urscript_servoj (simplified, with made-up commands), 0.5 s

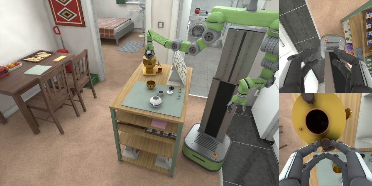R joints 91 40 36 29 131 134 -70, 76 -790 1083, 0 0 -100, -34 94 0, 20, tips 18 -17 147, 18 18 146, -18 7 142, -18 -6 142. L joints -20 -33 5 138 125 141 -124, 238 133 936, 0 0 -100, 0 -100 0, 40, tips 18 28 146, 18 -28 146, -18 -28 146, -18 28 146. Torso joints 837. Base. Camera 1414 152 1794, -63 -51 -58, -62 78 -2
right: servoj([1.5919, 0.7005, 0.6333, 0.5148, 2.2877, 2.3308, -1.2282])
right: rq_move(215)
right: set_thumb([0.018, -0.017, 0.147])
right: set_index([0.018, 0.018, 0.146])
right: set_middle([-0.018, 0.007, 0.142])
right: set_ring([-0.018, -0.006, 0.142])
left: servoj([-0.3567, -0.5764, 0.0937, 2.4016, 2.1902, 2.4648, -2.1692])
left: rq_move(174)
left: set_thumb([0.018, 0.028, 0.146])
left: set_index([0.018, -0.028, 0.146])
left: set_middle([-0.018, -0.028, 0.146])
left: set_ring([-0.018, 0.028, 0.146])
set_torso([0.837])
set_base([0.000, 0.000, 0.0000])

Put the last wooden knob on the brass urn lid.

right: servoj([1.5896, 0.7789, 0.4885, 0.5879, 2.2743, 2.3429, -0.6722])
right: rq_move(217)
right: set_thumb([0.018, -0.018, 0.147])
right: set_index([0.018, 0.019, 0.146])
right: set_middle([-0.018, 0.008, 0.142])
right: set_ring([-0.018, -0.007, 0.142])
left: servoj([-0.3555, -0.5768, 0.0940, 2.4018, 2.1897, 2.4653, -2.1707])
left: set_index([0.018, -0.027, 0.146])
left: set_middle([-0.018, -0.027, 0.146])
left: set_ring([-0.018, 0.027, 0.146])
set_base([0.000, 0.000, 0.0001])
